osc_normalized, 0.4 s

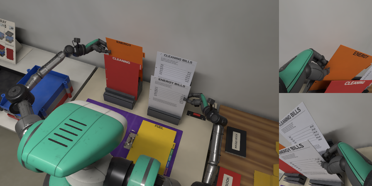R 591 -260 228, 10 90 -43, 99 -12 -2, 0, tips 16 41 123, 25 51 125, 9 52 125, -10 42 57, -21 37 55. L 681 225 330, 17 -90 -40, -98 -10 -18, 0, tips 15 -42 124, 23 -53 125, 4 -52 125, -10 -40 62, -20 -37 56. Base. Camera -153 -252 1137, 59 20 -78, 35 -94 2

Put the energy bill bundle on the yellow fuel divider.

[0.004, -0.055, 0.152, 0.074, -0.012, -0.007, 1.00, 0.000, 0.000, 0.000, 0.000, 0.000, 0.000, 0.000, 0.000, 0.000, 0.000, 0.000, 0.000, 0.000, 0.000, 0.000, -0.012, 0.071, 0.138, -0.074, 0.016, -0.007, 1.00, 0.000, 0.000, 0.000, 0.000, 0.000, 0.000, 0.000, 0.000, 0.000, 0.000, 0.000, 0.000, 0.000, 0.000, 0.000, 0.000, 0.000, 0.000]
